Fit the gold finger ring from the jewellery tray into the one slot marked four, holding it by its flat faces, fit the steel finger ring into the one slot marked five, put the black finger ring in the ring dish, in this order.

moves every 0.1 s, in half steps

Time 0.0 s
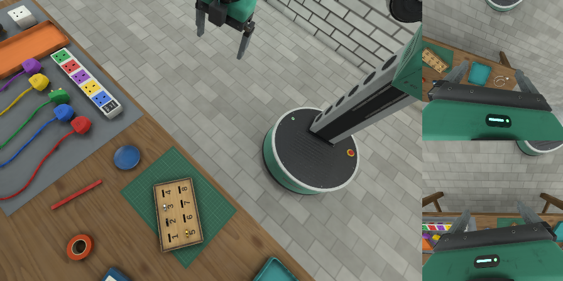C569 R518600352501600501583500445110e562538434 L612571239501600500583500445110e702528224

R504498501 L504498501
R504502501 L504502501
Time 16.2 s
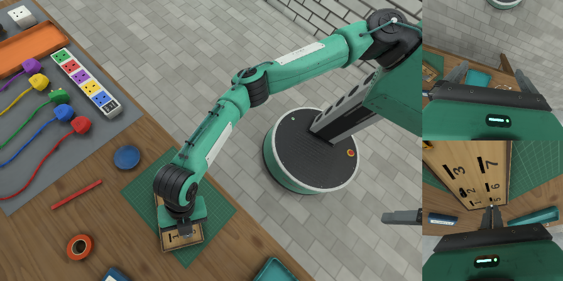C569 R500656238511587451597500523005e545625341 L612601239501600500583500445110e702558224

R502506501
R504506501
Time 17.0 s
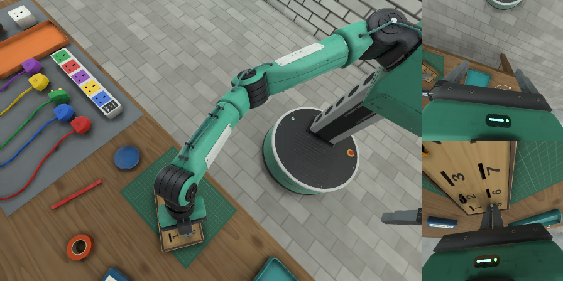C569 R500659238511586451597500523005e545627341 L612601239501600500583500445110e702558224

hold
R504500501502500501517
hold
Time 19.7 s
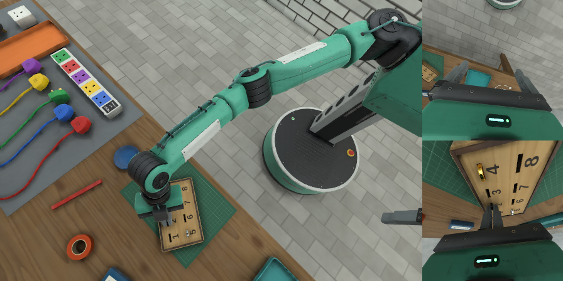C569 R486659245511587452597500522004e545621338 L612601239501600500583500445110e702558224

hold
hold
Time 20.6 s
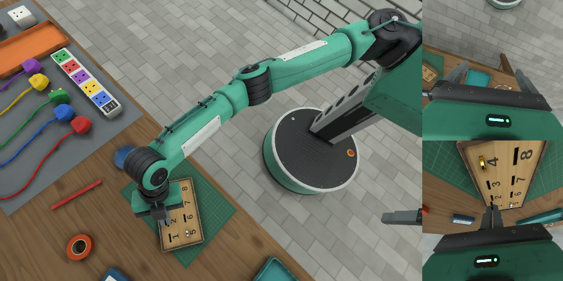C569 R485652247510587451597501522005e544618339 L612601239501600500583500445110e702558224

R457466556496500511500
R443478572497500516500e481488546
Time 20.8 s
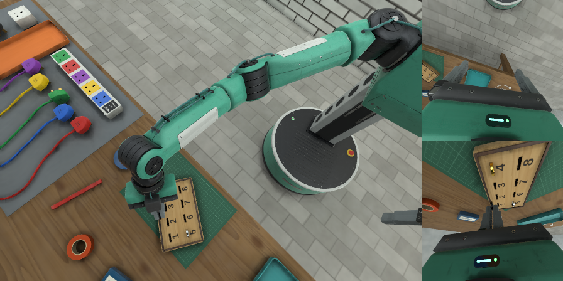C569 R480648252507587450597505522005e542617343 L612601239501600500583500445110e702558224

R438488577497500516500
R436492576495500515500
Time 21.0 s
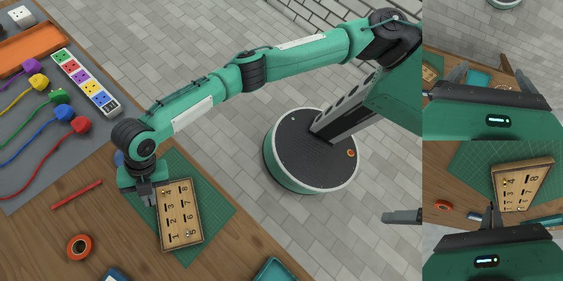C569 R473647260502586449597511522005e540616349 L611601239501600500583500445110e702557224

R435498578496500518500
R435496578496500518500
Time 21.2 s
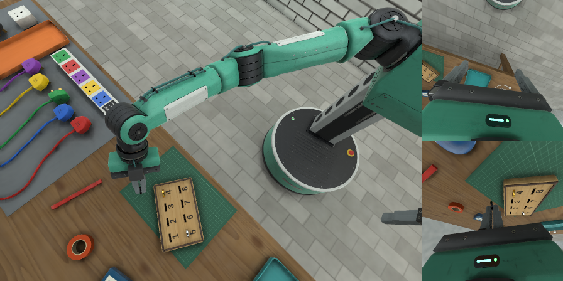C569 R466647268497585448596517522005e539617355 L612601239501600500583500445110e702557224

R438494577496500518500
R438498577496502518500
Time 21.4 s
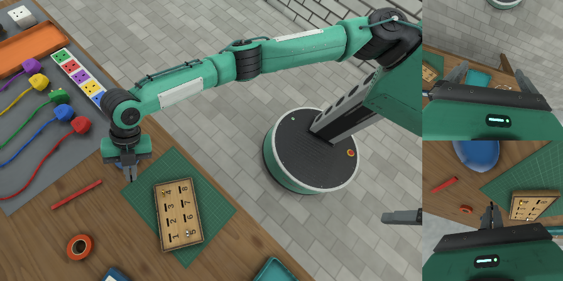C569 R458647276491584447595524522005e538616359 L612601239501600500583500445110e702557224

R438510577496502518500
R440524575496500518500
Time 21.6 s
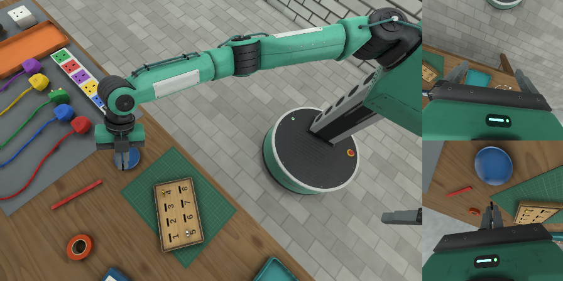C569 R451648285486583446593530521005e538617363 L612601239501600500583500445110e702557224

R451532562498500514500
R465532543497502510500
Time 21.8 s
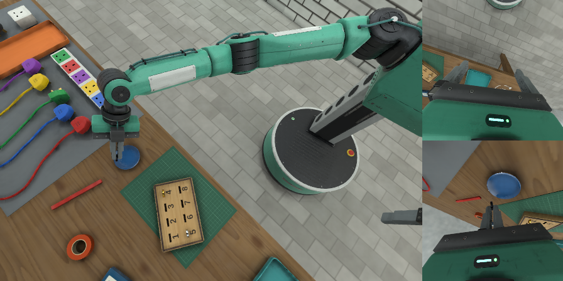C569 R445652292482581445591535521005e538618365 L611601239501600500583500445110e702557224

R484520522498502506500
R497504510
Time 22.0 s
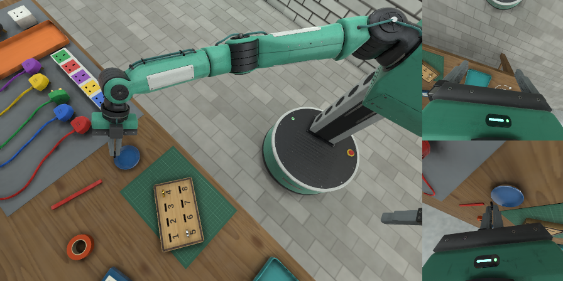C569 R443655294480580444591537520005e538619366 L611601239501600500583500445110e702557224

hold
hold
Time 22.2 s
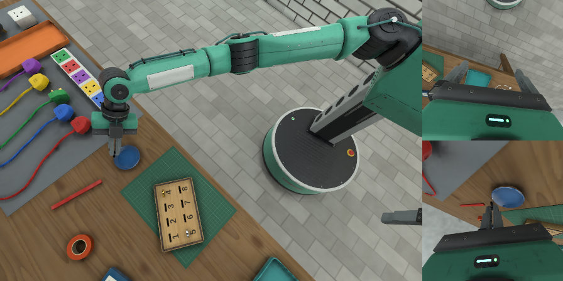C569 R443654295479580444591537520005e538619366 L612601239501600500583500445110e702557224

hold
hold
R515490500
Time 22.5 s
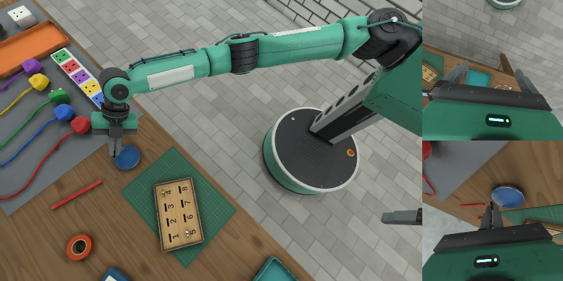C569 R443655295479580444591537520005e538619366 L612601239501600500583500445110e702557224

R525484502
R528494503e500512534
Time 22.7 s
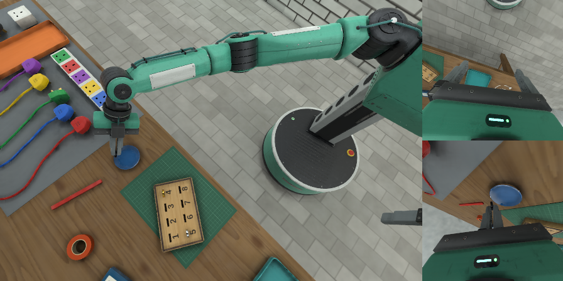C569 R445653295479580444590537520005e538620370 L612601239501600500583500445110e702557224

R525506502
R517508499500498500500
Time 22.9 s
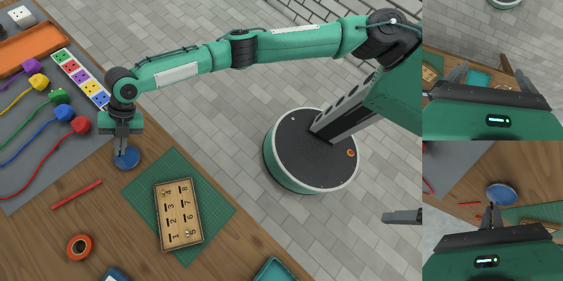C569 R447654295479580444590538520005e538621374 L612601239501600500583500445110e702558224

hold
hold
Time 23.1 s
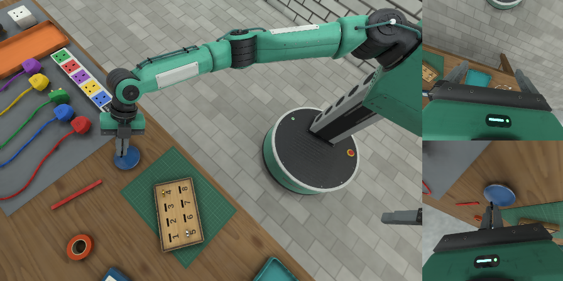C569 R448655294480580444590537521005e538622374 L612601239501600500583500445110e702558224

hold
R504508501
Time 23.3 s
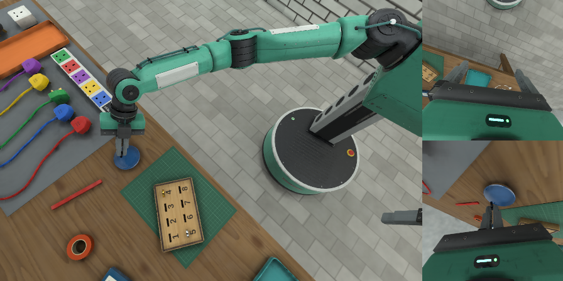C569 R448655294480580444590537521005e538622374 L612601239501600500583500445110e702558224

R504522501
R502524501
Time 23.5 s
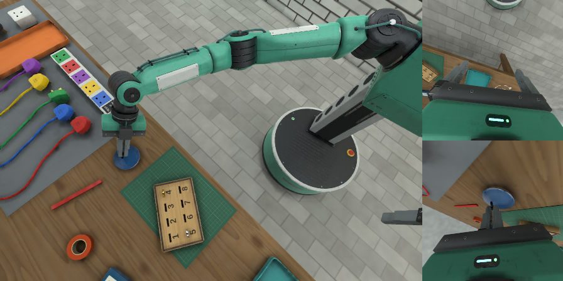C569 R448658295480580444590537521005e538623374 L612601239501600500583500445110e702558224

R502520501
R504514501
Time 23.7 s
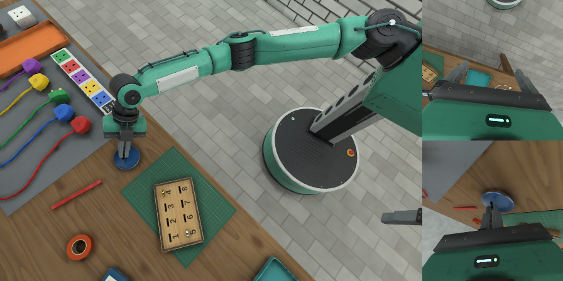C569 R448661294480580444590537521005e538624374 L612601239501600500583500445110e702558224

R504508501
R504502501
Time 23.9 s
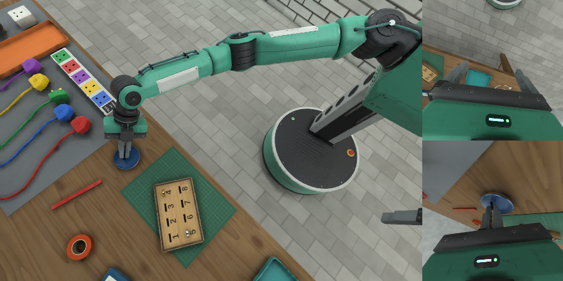C569 R448661294480580444590537521005e539625374 L612601239501600500583500445110e702558224

hold
hold
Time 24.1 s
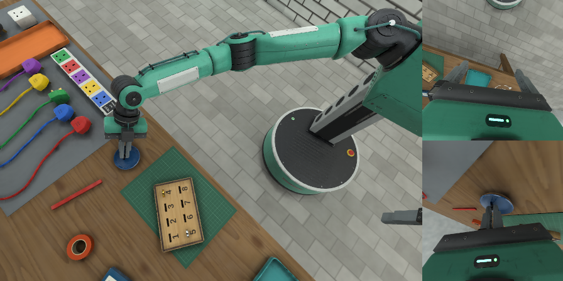C569 R448661294479580444590538521005e539625374 L612601239501600500583500445110e702558224

R504498501500500500514
hold
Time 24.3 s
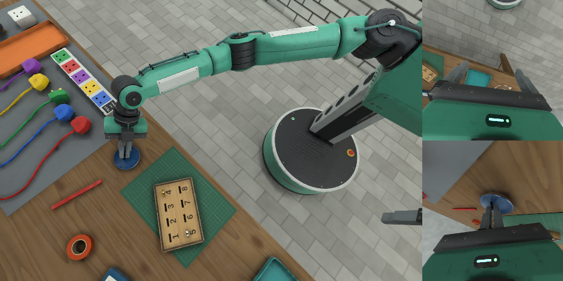C569 R448662295480580444590538521016e539625374 L612601239501600500583500445110e702558224

hold
hold
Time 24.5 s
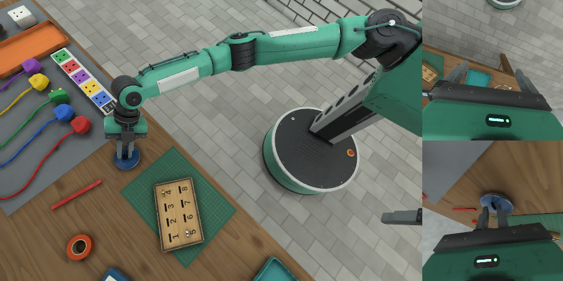C569 R448662295480580444590537521019e539625374 L612601239501600500583500445110e702558224

R502494501500500500515
R502492501
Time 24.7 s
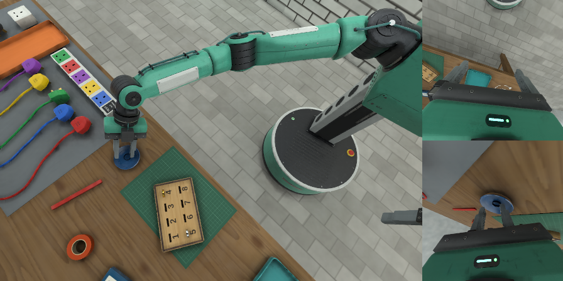C569 R448661295480580444590537521034e539625374 L612601239501600500583500445110e702558224

R504486501
R510474503
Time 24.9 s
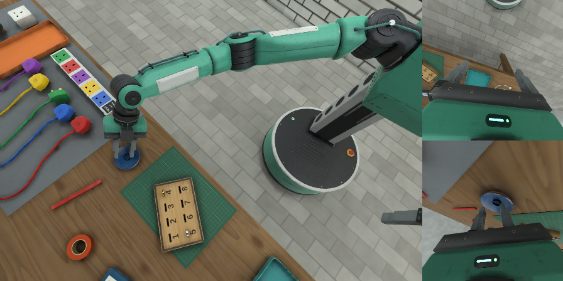C569 R448660295480580444590537521034e538624374 L612601239501600500583500445110e702558224

R511458504
R510444503
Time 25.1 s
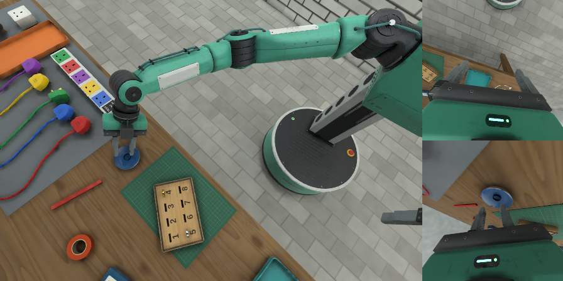C569 R449655295480580444590537521034e538623376 L612601239501600500583500445110e702558224

R510434501
R521434507
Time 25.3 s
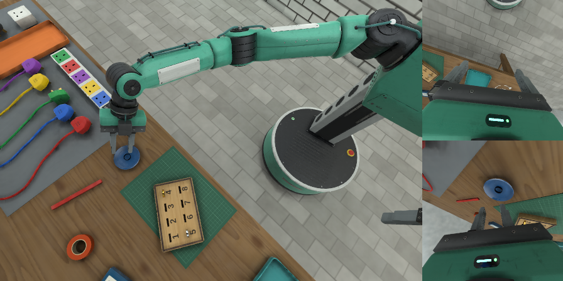C569 R450649295480580444590537521034e538621376 L612601239501600500583500445110e702558224

R536436513
R545446518
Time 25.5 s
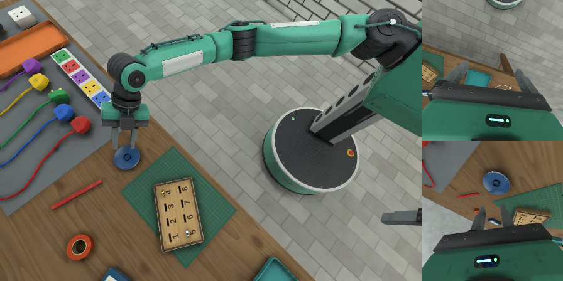C569 R454642297479580444590538521034e538620381 L612601239501600500583500445110e702558224

R545458518
R530476512
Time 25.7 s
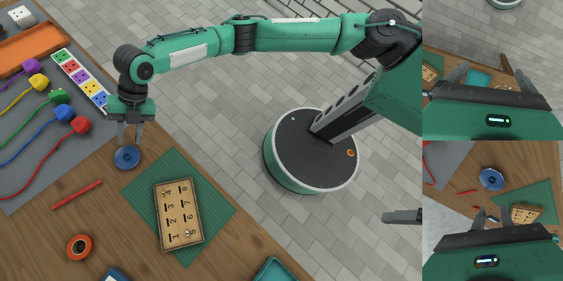C569 R458639299479580444590538521034e538620386 L612601239501600500583500445110e702558224

hold
hold
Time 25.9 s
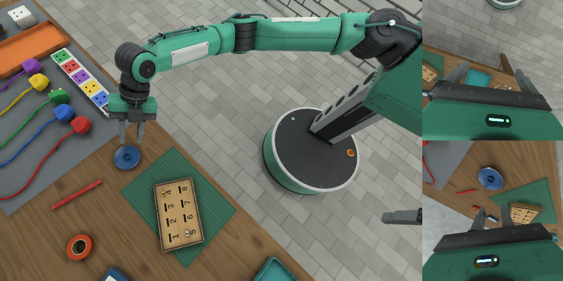C569 R458638299479580444590537521034e538619388 L612601239501600500583500445110e702558224

hold
hold
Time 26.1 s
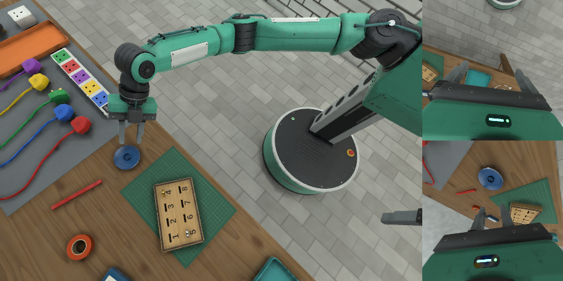C569 R458639299480580444590537521034e538619387 L612601239501600500583500445110e702558224

hold
hold
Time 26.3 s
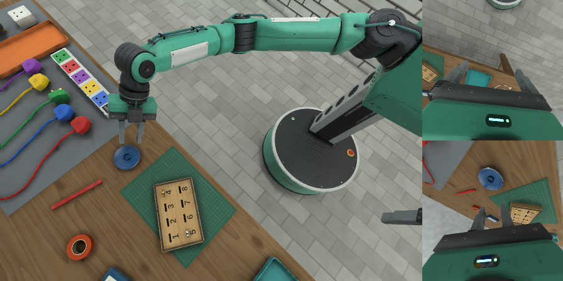C569 R458638299480580444590537521034e538619388 L612601239501600500583500445110e702558224

hold
hold
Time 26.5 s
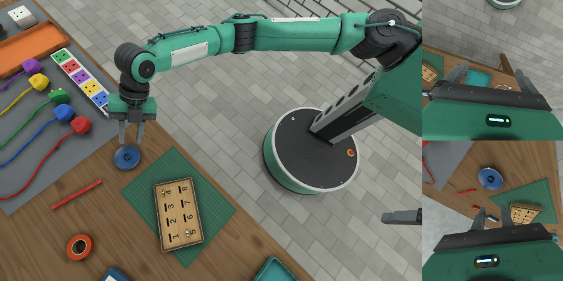C569 R458639299480580444590537521034e538619388 L612601239501600500583500445110e702558224

hold
hold
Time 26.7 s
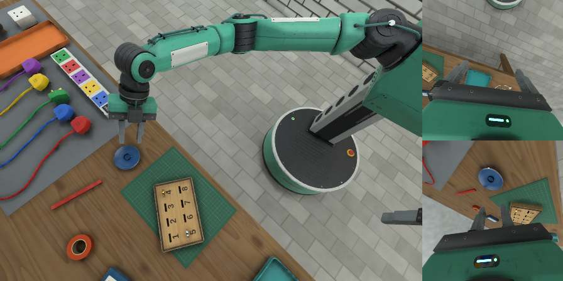C569 R458639299480580444590537521034e538619388 L612601239501600500583500445110e702558224

done
